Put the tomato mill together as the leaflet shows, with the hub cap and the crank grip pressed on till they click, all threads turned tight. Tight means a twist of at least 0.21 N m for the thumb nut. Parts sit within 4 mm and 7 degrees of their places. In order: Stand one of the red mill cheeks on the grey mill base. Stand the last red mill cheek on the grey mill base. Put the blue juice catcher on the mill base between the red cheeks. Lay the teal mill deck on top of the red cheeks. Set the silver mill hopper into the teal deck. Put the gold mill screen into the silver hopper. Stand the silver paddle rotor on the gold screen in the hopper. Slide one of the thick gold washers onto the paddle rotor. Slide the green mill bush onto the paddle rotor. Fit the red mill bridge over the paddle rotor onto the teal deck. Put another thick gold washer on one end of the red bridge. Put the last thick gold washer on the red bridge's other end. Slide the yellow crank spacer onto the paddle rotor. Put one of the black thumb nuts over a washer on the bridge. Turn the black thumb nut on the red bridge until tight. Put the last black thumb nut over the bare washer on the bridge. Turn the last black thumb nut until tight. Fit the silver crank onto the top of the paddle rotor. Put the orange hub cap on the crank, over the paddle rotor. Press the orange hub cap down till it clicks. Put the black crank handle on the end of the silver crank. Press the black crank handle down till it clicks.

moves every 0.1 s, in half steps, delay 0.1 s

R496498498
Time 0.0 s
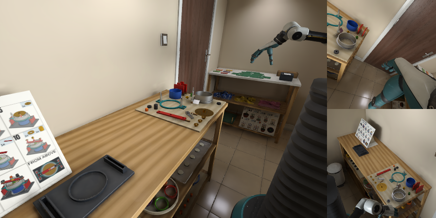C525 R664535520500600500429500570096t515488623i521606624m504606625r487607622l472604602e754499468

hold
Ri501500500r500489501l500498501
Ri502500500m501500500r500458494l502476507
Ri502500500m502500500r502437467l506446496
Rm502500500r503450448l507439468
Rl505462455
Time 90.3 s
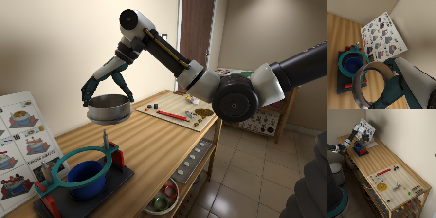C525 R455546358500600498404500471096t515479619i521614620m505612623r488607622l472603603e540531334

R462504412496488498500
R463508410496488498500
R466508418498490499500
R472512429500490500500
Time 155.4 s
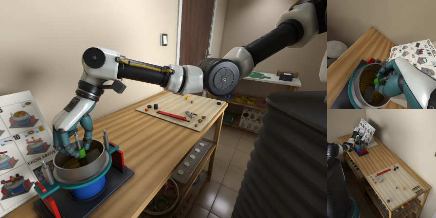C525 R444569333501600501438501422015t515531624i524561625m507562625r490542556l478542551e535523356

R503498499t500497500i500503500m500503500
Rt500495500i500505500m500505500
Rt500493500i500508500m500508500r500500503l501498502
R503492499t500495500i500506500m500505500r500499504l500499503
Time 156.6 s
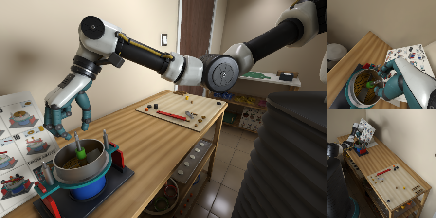C525 R444552333500600501438501422030t515524625i523569625m507570625r490541564l478539559e534520355

Rr500499501
Rr500499501
hold
Rr500500501
Rt500499500i500502501m500499499
Rt500492501i499511502m499491494
Rt500479502i496524502m498478478
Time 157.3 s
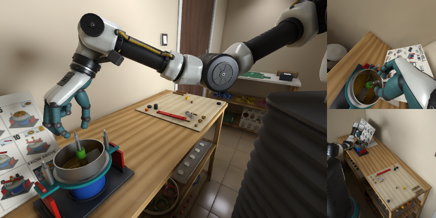C525 R444553333500600501438501422033t515522625i523573627m506567623r490540566l479539559e534520355

Rt501470499i494530498m499478464
Rt501473497i494524496m503485460
Ri495512496m501495473
Rt500492498m500499488
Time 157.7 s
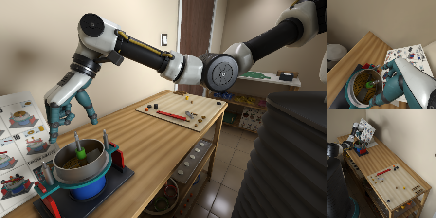C525 R444553333500600501438501422068t515491624i516602625m506543579r490540566l479539559e534520355

Ri499503499m500500496
Rm500500498
hold
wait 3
R505466504t500515502i500490502
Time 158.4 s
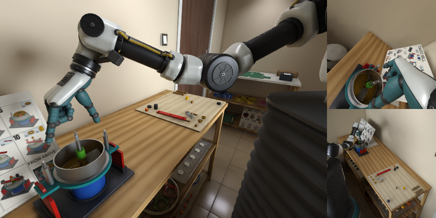C525 R444553333500600501438501422072t515488623i515605624m506543574r490540566l479539559e534520355

R512438514t500517499i500489501
R527432542t500515497i500487500
R545456572500498500500t500510491i500489492
R553488590t501511485i500487485
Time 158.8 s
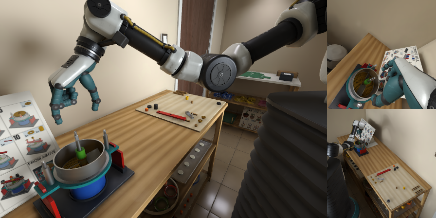C525 R449542341500600501438500421044t515507620i515588623m506543574r490540566l479539559e535523360

R555516595t501511486i501489484
R555534594499498497500t500510491i501490490
R554538591t500503497i501497496
R554538591500498500500t500504499i500496499
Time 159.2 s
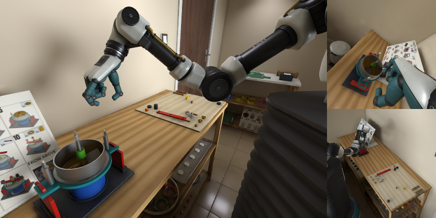C525 R460547361500600500439500421025t516519607i516575608m506543574r490540566l479539559e542535375

R556538592500498500500t500501500r500500499
R554538591t500504499i500496499m500500498r500500498l500500498
R554538593t500499500i500499500m500501500r499500500l500499500
R554538593500498500500t500502499i500497499m500500499r500500499l500500499
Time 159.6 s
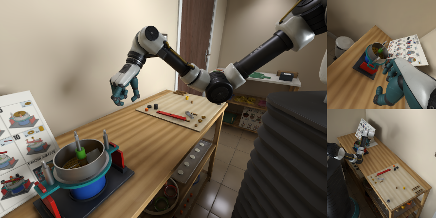C525 R471556380500600500440500420021t516522606i517572607m506544573r490540565l479539558e554542397

R554538593t500499500i500499500m500500501r500500501l500500501
R553538590t500503499i500496499m500500499r500500499l500500499
R553538590500498500500t500499501i499502501m500500501r500500501l500500501
R553538590
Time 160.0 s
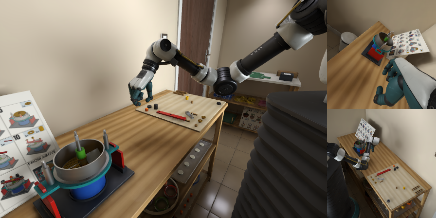C525 R482565400499600500441500419019t516523606i517570607m506544573r490540565l478539559e570540419

R554538591500498500500
R555538594i500501500
R554536591498498499500
R552538592
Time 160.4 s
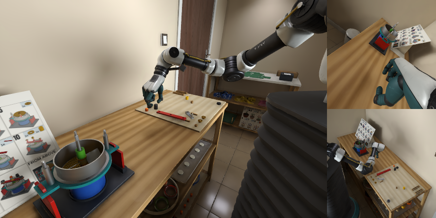C525 R493573420500600500442500419022t516521607i517572608m506544574r490540566l478539559e584528438

R553538590500498500500
R554538593
R553538590
R549540584500498500500
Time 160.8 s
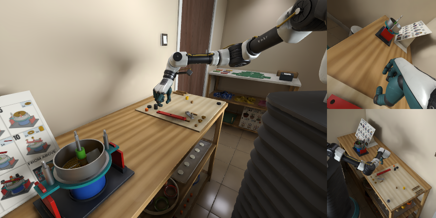C525 R504582439500600500443500418022t516521607i517573608m506544574r490540566l478539559e592515448

R544540574
R531542550
R520542528
R509526510
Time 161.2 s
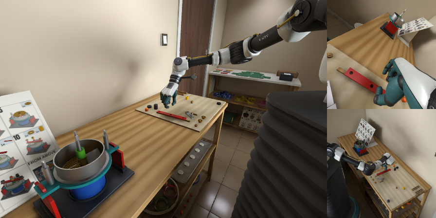C525 R510591451499600499443499418022t516521607i517572608m506544574r490540566l478539559e593516447

R504508502
hold
hold
R499518497501500498500
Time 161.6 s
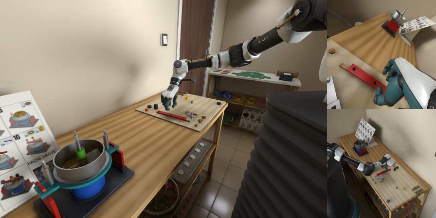C525 R511593451500600500443499418022t516521607i517572608m506544574r490540566l478539559e592517446

R499538497
R498544495501502498500
R500534496
R502526496
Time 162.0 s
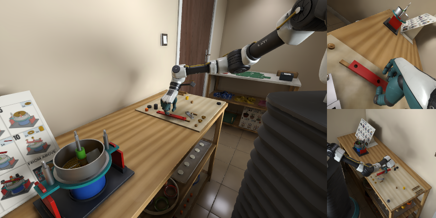C525 R510601451501600500443500418022t516521607i517572608m506544574r490540566l478539559e589525441

R503520499t501505500i501495500
R503512499
Ri501495500
Ri500495500
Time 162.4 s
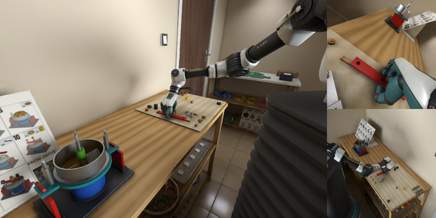C525 R511605451501600500443500418015t517526607i518567608m506544574r490540566l478539559e588528439

R501496498t500501499i500495500
Rt500502499i500495500
Rt500500499i500499499
Rt500503499i500497498m500500498r500500498l501500499
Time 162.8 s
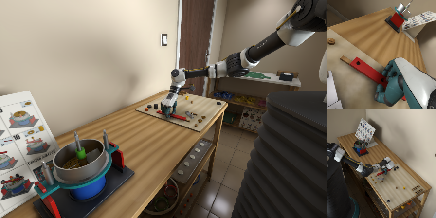C525 R511605451501600500443500418013t517526606i518564608m506544574r490540566l478539559e588528439

R502494496t500506498i501494497m500500497r500500497l501500497
R501476498t500507498i501493497m500500497
R499454497t501508498i502491497m500500497r500500497l501500497
R491428490502504501500m500500497r500500497
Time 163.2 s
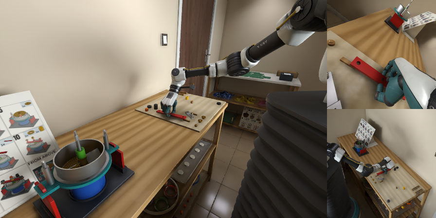C525 R510601451501600500443501418011t517528606i518564607m506544571r490540563l479539556e590525442

R481414474502512501500t501508497m500500497r500500497l500500498
R458422451500522500500i501491496m500500497r500500497l500500498
R438442432499532502500
R427456423499538502500m500500497r500501497l500501498
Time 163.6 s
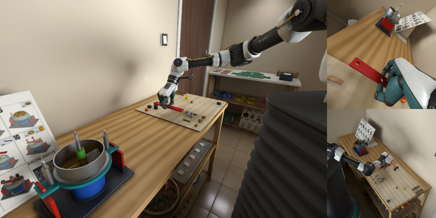C525 R502586443500600501432501427010t518528606i518564608m506544567r490540559l479539554e592518446

R425458422501540503500
R425458422502540501500m500500497l500501498
R427458423502540501500
R427458423502540501500m500501498r499501499l500501499
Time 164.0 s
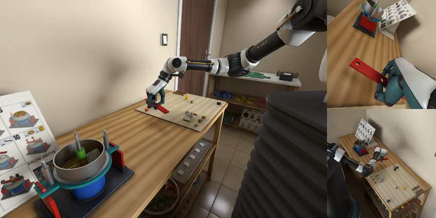C525 R485577425500600502412501452010t518529606i518564608m506544564r490541557l478541552e586532435

R426458424503540503500
R426458424504540502500
R428460425504540502500t500507497r500502499
R428460423502540501500
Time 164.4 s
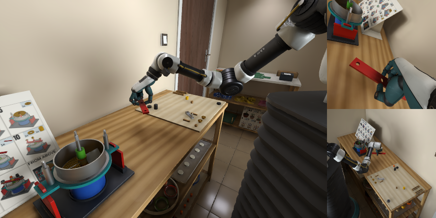C525 R471570412500600503403500476011t518529606i518564608m506545563r490542556l478541551e570545412

R430462426502538501500
R441464435504532500500
R456472451504524500500
R479484473502514501500
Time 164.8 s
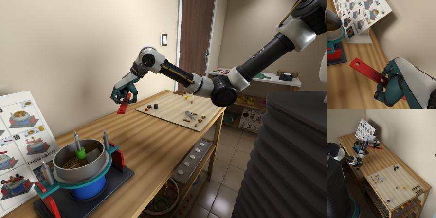C525 R458563398501600504400501499011t518528607i518564608m506545563r490543556l478541551e555545389

R493492491
hold
hold
hold
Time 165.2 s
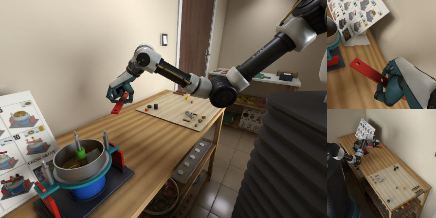C525 R456563398501600504400500501011t518528607i518564608m506545563r490543556l478541551e553544388

hold
R503498499
hold
R503498499
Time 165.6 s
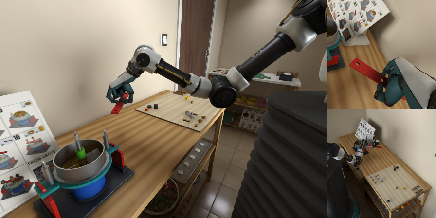C525 R456563398501600504400501501011t518528607i518564608m506545563r490543556l478541551e554545388

hold
hold
R501490498
R503476499e499480502
R503460499e500462500
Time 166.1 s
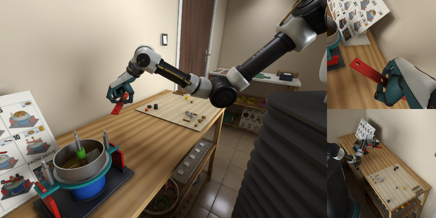C525 R456563398501600504400501501011t518528607i518564608m506545563r490543556l478541551e553544388

R503444499e500448500
R503444497e498448499
R503450497e498452499
R501458498e500456500
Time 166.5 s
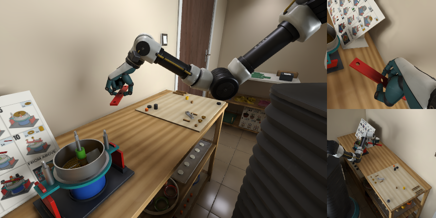C525 R457552398500600504400500501011t518528607i518564608m506545563r490543556l478541551e553533388

R501468498e502460501
R503480499e504470500
hold
hold
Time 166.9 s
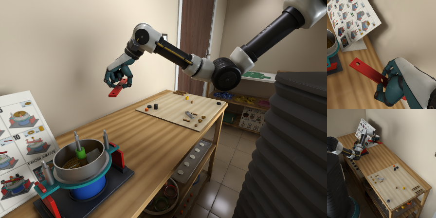C525 R456547398501600504400501501011t518528607i518564608m506545563r490543556l478541551e554527387

hold
hold
hold
B502505498
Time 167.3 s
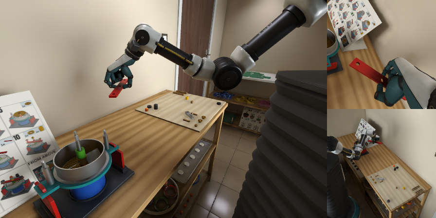C525 R456547398501600504400501501011t518528607i518564608m506545563r490543556l478541551e554527387

B507516493
B514531487
B520543482
R496494483503500499500 B523551479
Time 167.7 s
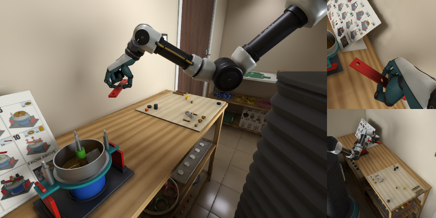C525 R456547394500600503400500504011t518528607i518564608m506545563r490543556l478541551e552528377

B524553478
B523550479
B519541482
B513528488
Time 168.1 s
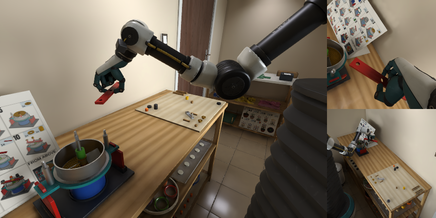C525 R452547379501600505400501510011t518528607i518564608m506545563r490543556l478541551e548527360

B506513494
B503509496
B505517492
B510533487
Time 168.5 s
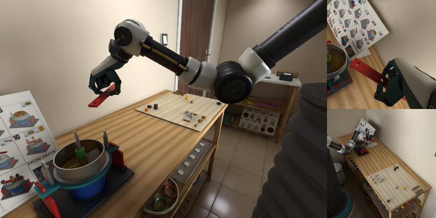C525 R452547378501600504401501512011t518528607i518564608m506545563r490543556l478541551e547528355

B515546482
B518555479
B519556478
B517551480
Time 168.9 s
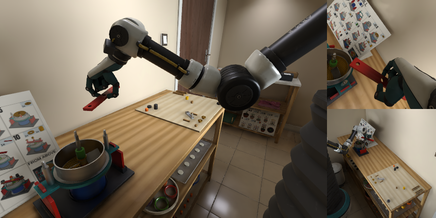C525 R450546364501600504402501517011t518528607i518564608m506545563r490543556l478541551e543528335

B513539484
B508525490
hold
hold
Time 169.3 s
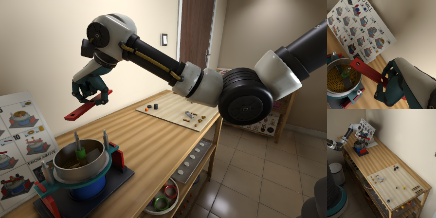C525 R447547355502600504402501521011t518528607i518564608m506545563r490543556l478541551e541527327

hold
hold
hold
hold
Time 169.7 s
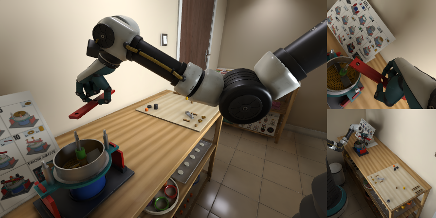C525 R449547358502600504402501521011t518528607i518564608m506545563r490543556l478541551e541527327

hold
hold
hold
hold
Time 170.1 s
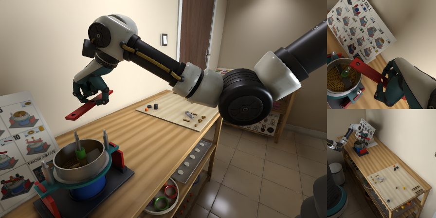C525 R448547356502600504402501521011t518528607i518564608m506545563r490543556l478541551e541527327

R502496494500502500500
R498496475499510502500
R493496451497520501500t499507497i502490495
R490496432497530503500
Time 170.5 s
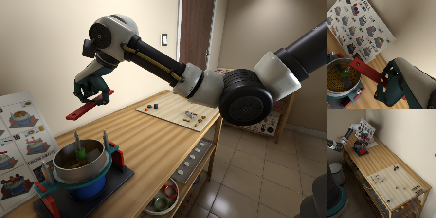C525 R447547352501600503404501528011t517529607i518564608m506545563r490543556l478541551e540528322

R489498424495536502500
R489502424495536502500
R491506431497532503500
R492520447498524504500
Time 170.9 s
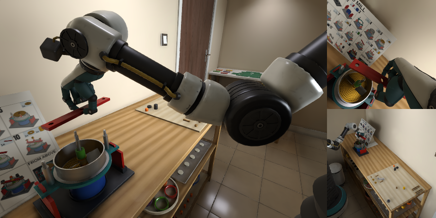C525 R445548339500600499413500549011t517529607i518564608m506545563r490543556l478541551e537529306

R497532466499516502500
R500522485
hold
hold
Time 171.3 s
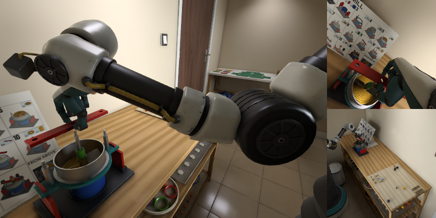C525 R444553333499600499418500557011t517529607i518564608m506545563r490543556l478541551e538530302

hold
hold
hold
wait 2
R501502498499504502500
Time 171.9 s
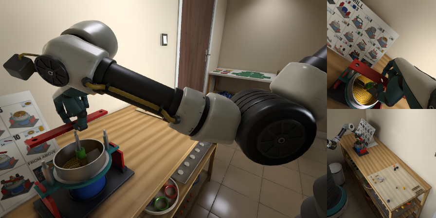C525 R444553333499600499418500557011t517529607i518564608m506545563r490543556l478541551e538530302

R501508498501510503500
R503514497
R503518497
R503522499
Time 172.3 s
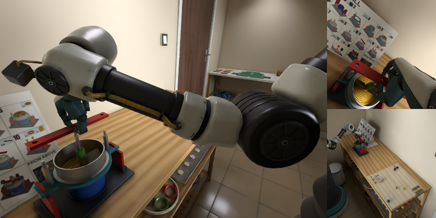C525 R444556333498600499420499560011t517529607i518564608m506545563r490543556l478541551e539530301

R500524500
R500526500
R501526498t501507497
R503516499
